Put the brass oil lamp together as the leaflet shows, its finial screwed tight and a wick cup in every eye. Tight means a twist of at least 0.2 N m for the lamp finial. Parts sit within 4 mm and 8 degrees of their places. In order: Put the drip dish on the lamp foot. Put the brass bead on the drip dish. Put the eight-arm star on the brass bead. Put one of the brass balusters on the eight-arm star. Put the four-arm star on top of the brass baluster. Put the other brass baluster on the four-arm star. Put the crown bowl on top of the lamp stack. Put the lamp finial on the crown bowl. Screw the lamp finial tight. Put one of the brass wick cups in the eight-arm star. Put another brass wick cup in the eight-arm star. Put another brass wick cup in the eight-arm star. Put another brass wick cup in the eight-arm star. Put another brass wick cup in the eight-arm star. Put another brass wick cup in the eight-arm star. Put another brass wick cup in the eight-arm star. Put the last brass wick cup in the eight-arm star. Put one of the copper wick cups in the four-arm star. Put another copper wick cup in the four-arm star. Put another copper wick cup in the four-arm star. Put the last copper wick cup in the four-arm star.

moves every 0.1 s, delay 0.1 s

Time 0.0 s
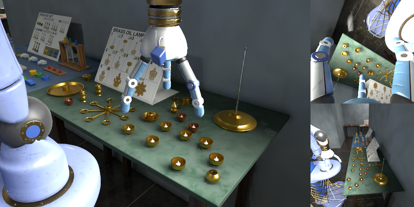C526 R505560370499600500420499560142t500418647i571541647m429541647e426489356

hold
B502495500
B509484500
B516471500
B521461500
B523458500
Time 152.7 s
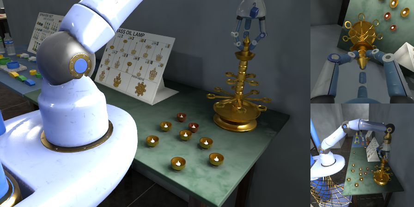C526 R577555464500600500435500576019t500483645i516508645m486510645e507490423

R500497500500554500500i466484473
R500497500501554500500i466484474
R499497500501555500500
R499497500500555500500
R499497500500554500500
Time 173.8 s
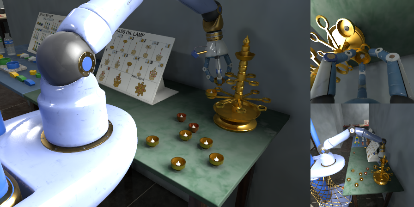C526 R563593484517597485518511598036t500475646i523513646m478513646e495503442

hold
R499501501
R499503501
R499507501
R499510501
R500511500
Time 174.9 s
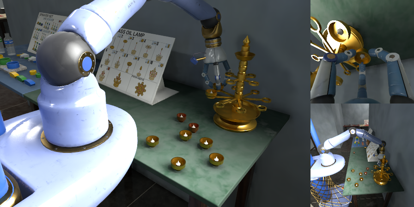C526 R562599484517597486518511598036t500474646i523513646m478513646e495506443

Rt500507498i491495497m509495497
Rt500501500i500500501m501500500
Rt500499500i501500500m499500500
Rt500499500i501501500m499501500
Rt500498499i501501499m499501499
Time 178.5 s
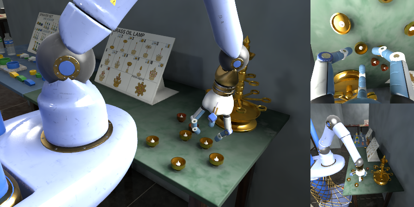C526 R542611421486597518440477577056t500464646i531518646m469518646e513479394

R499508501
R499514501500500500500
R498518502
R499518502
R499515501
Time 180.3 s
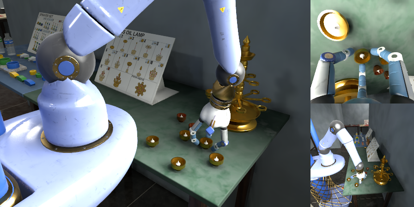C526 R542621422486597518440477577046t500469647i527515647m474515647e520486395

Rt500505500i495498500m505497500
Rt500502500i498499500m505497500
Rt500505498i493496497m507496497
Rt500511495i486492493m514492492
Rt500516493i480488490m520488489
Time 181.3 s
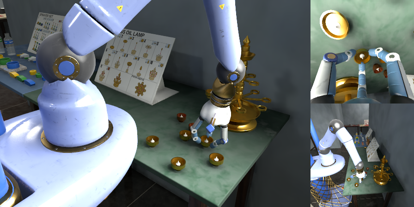C526 R542618422486597518440477577036t500475646i523513646m478512646e518484395

R519456506500519500500
R529452508500530501500
R537453512500535501500e479487510
R541458516500536500500e485494514
R541470521501533500500i481491491e495502516
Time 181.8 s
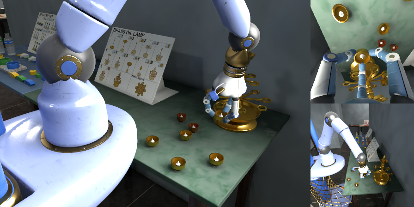C526 R554596425494597522476478594035t500475646i523513646m478512646e506474396

R538484524501527500500
R529499524500518499500
R518510521500510499500
R509512514
R504510507
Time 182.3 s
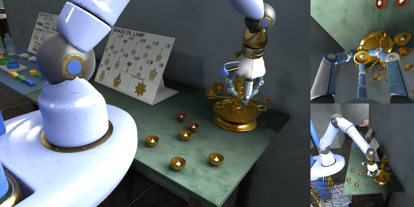C526 R571590437503598522517478596035t500475646i523513646m478512646e507479405

R501505503
hold
hold
hold
R500501500
R499504500
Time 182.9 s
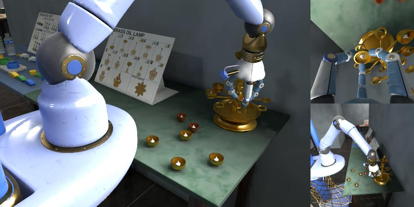C526 R572592439504597522518477596035t500475646i523513646m478512646e509481407

R499507500
R499509500
R500510501
R500510500
R500508500i480491491m520492491
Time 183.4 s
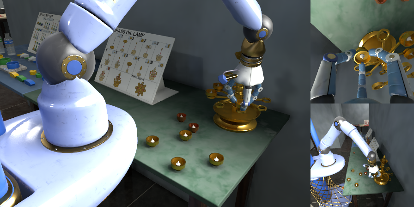C526 R572596439504597522517477596035t500475646i523513646m478512646e510482407

R500505499
hold
hold
hold
Rt500506498i490495496m510495496
Rt500499500i499500500m501500500
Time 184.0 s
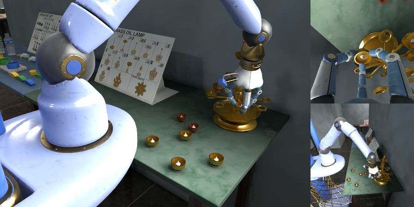C526 R572598439504597522517477596035t500476645i523514646m478513646e511483407

Ri501500500m499500500
Rt500498500i501500500m499500500
R500501500t500498500i501500500m499500500
Rt500497500i502501500m498501500
Rt500492501i506504500m492504500
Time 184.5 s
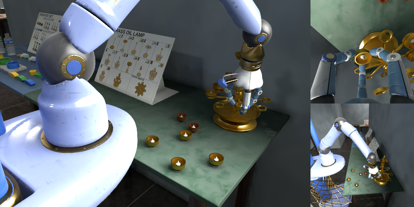C526 R572599439504597522517477596041t500473645i525515646m476514647e511483408

hold
Rt500494501i504502500m495503500
hold
R500497500
R500492498
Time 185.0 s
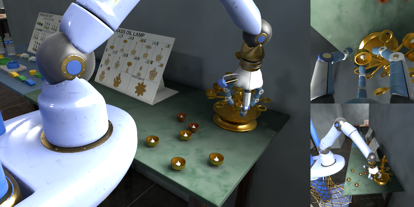C526 R572599439504597522517477596055t500465646i531518647m469518647e511483407

R497484496500501500500
R493476493
R482474491498505500500
R467478490496511499500
R453486491494519499500
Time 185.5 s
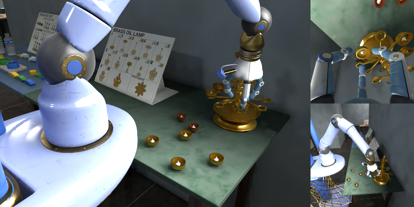C526 R568590436505598521521478595056t500465646i531518647m469518647e505477405

R444495492492527500500
R441503493490531501500
R440508494490532501500
R440512494490533502500
R441516495490533504500e464504526
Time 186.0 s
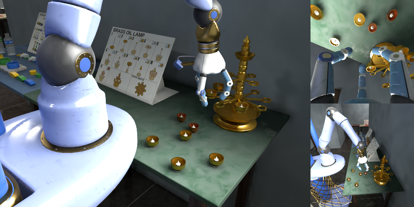C526 R540588431512599503562490578056t500465646i531518647m469518647e481466409

R443519495490533505500
R444522495490532506500
R448524494492529506500
R456525495494524506500
R467526495496516505500
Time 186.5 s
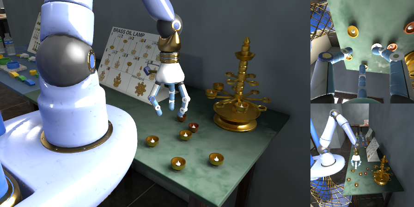C526 R510598427500598482595506530056t500465646i531518647m469518647e466470421

R478525496498509503500
R487521497500504502500
R494514498500502501500
R498508499
R500503500
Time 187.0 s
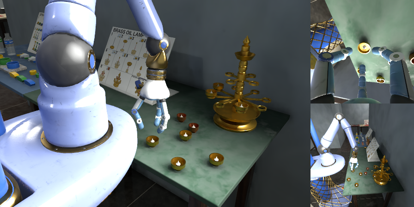C526 R499609425492597479599511513056t500465646i531518647m469518647e467476430

hold
hold
hold
R500503499
R501508499
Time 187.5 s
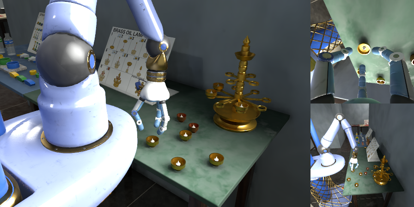C526 R499610425492597479599511513056t500465646i531518647m469518647e468476430

R501514499
R501518498
R500518498
R500515499
R500510499
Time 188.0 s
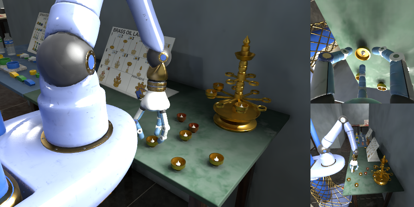C526 R499618425492597479599511513056t500465646i531518647m469518647e472481434

R500506499
R500503500
hold
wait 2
Rt500505500i496498500m505497500
hold
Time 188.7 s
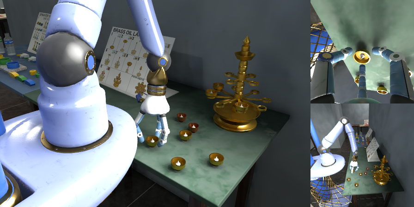C526 R499621424492597479599511513056t500465646i531518647m469518647e475484436

Rt500505500i496498500m505497500
Rt500505500i496498500m505497500
Rt500505500i496498500m505497500
Rt500505500i496498500m505497500
Rt500505500i496497500m505497499
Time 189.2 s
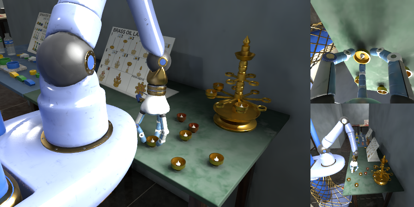C526 R499621424492597479599511513041t500472646i526515647m476514647e475484436

Rt500503499i496497499m505497498
Rt500508496i488493495m512493494
Rt500514494i482490491m519489490
R500497500t500515493i480489490m519489490
R500492499t500514494i481490491
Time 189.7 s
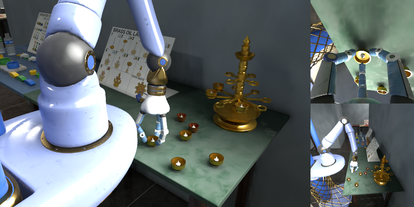C526 R499621424492597479599511513036t500475646i524513646m478513646e475484436

R502484500500498500500m518489491
R505474502500494500500
R511469505500485500500
R520468508500472500500
R527471511499462500500
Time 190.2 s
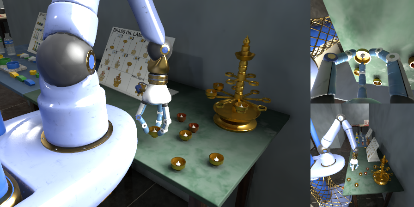C526 R501611425494598479597511523036t500475646i524513646m479513646e469477430

R530474513499457499500
R531477513499455499500e498491487
R532479513499454499500e502491487
R533480513499454499500
R533480514500455499500
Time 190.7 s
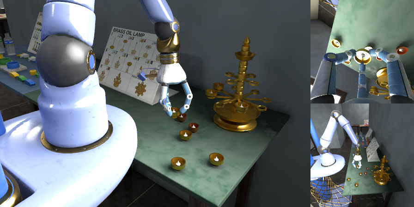C526 R517597432510598481552511585036t500475646i524513646m479513646e468470421

R534482514500455499500
R535484514499455499500
R536487514499455499500
R537490514500456500500
R537494514500460500500
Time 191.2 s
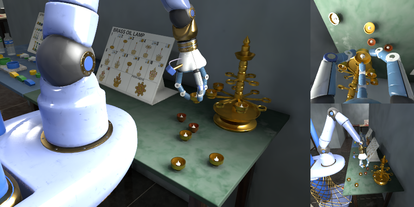C526 R536589440522597495471512595036t500475646i524513646m479513646e478467412

R537499514500466499500
R533505513501476499500
R525510511501487500500
R516512508501495500500
R508510506
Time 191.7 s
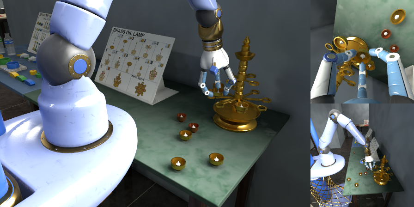C526 R554589448521598507427511567036t500475646i524513646m479513646e493471409

R503506503
R501503501
hold
hold
Ri480491491m518490492
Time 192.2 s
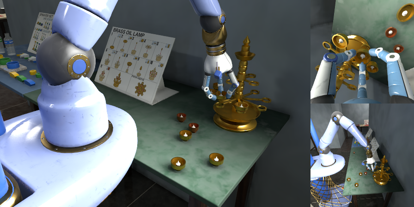C526 R556593449521597508426511566036t500475646i524513646m479513646e496474411

hold
R500502500
R499505500
R499508501
R500510501
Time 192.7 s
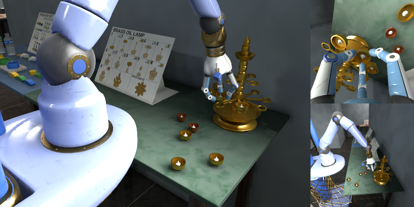C526 R556594449521597508426511566036t500475645i523514646m478513646e496474411

R500511500
R500509500
R500505500
R500502500
hold
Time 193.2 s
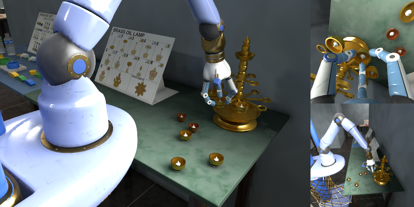C526 R556598450521597508426511566036t500475646i523514646m478513646e498477413

Rt500513495i481489491m520490491
hold
hold
Rt500507498i490495496m510495496
Rt500501500i499500500m500499500
Rt500499500i501501500m499500500
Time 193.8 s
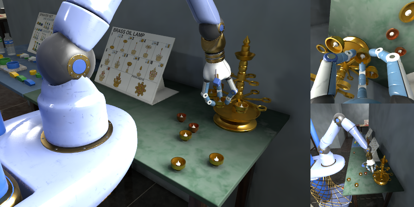C526 R556598450521597508426511566036t500475646i523514646m478513646e498477413

Rt500499500i501501500m499501500
R500501500t500498500i502501500m499501500
Rt500498500i502501500m499501500
Rt500492500i507504500m493505500
Ri505503500m493504500
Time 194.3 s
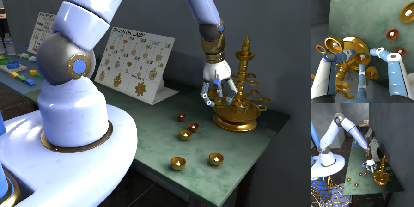C526 R556599450521597508426511566042t500472646i526515646m475514647e498477413

Ri504502500
hold
R499497499t500499500
R498492499
R493484498
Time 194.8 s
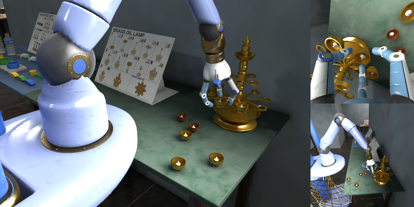C526 R556598450521597508426511566056t500465646i531518646m468518647e498476413

R487478496500501500500
R477478489500507500500
R467483480500518500500
R464490473500530501500e463485500
R469498470500540501500
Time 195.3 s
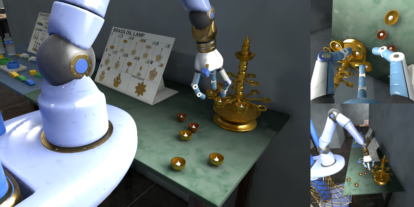C526 R547589445523597505435511575056t500464646i531518646m468518647e487468408

R476503470499546501500
R481506469499549501500
R484508469499549501500
R485509470499549501500
R487510471500549500500
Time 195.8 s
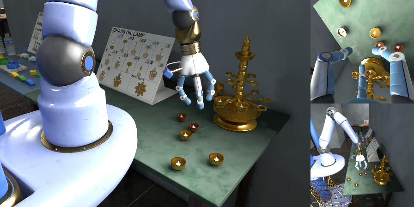C526 R533590428518598488511511599056t500464646i531518646m468518647e475466412

R488511471500549500500
R489511471500549501500
R489511472500548501500
R489512473500548500500e510510511
R489513474500548501500e512511511
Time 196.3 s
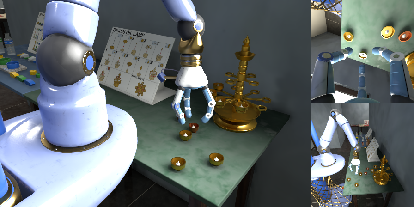C526 R526596412501598478585511551056t500464646i531518646m468518647e477469418

R489514475500545501500e516510507
R489515477500541500500
R490517481500534500500
R490521485500525500500
R493520490500515500500
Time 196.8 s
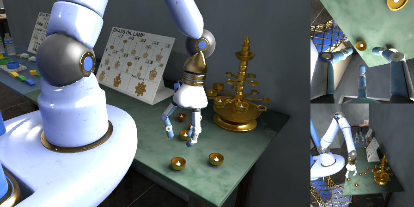C526 R520604400484597484596511475056t500464646i531518646m468518647e485475421

R496514495
R498508498501501500500
hold
hold
hold
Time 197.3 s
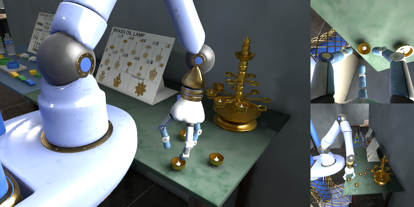C526 R518610397482597486592511462056t500464646i531518646m468518647e492478422

hold
R500503500
R500508500
R500514499
R499518499
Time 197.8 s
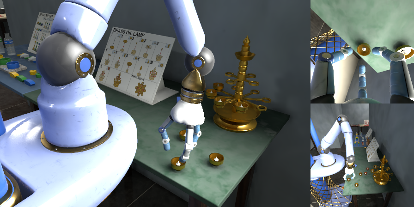C526 R518613397482597486592511462056t500464646i531518646m468518647e493479422

R499518499
R499515499
R500510499
R500506500
R500503500
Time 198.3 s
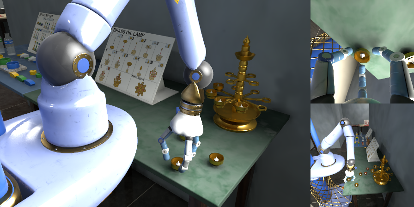C526 R517620396482597486592511462056t500464646i531518646m468518647e500485423

hold
hold
hold
Rt500504500i496497500m505497499
hold
Rt500504500m505498500
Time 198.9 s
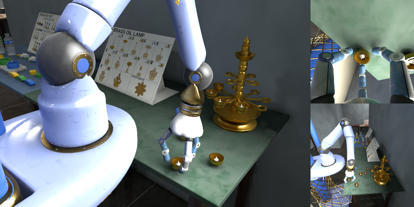C526 R517621396482597486592511462052t500466646i529517646m470517647e501485423

Rt500504500i496498500m504498500
Rt500504500i496498500m504498500
Rt500504500m504498500
Rt500504500i496498500m504498500
Rt500499500i496498500m501499500
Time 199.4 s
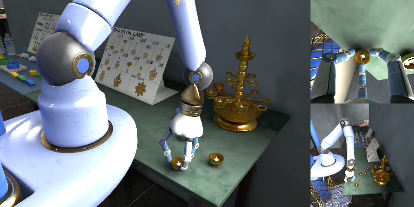C526 R517621396482597486592511462040t500472646i524514646m476514647e501485423

Rt500501500i501500500
Rt500506498i494496497m508495497
Rt500513496i487492494m515491494
Rt500516493i481489491m520489490
R500497500t500515494
R499491500i483491492m518488491
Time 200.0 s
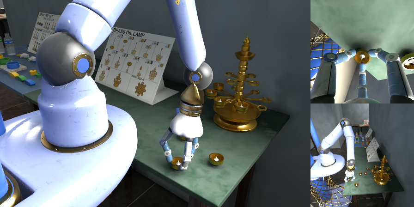C526 R517621396482597486592511462036t500474646i522512646m478514646e501485423

R502482501500501500500
R507473504500502500500
R518468509499508500500
R531466515499517501500
R543468519500526501500
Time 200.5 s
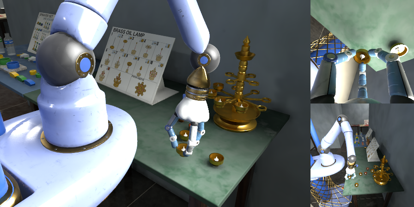C526 R522608399481598488588511454035t500474646i522512646m478514646e493479423

R550472520500534500500
R553475520500540500500e516518509
R554478520500542500500
R554480520500542500500
R554482521501542500500m517487491
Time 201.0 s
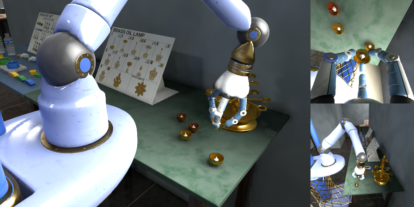C526 R549595411477597502540511409035t500474646i522512646m478514646e497486426

R554483523501542499500
R553485526501542499500
R551488530501542499500
R549491533501542499500
R544496536501536499500
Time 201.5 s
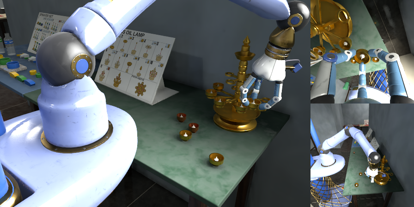C526 R578587425485597516465510407035t500474646i522512646m478513646e510497426

R536501537501527499500
R524508534501518499500e510524505
R513514527501510499500
R505515519
R501511511
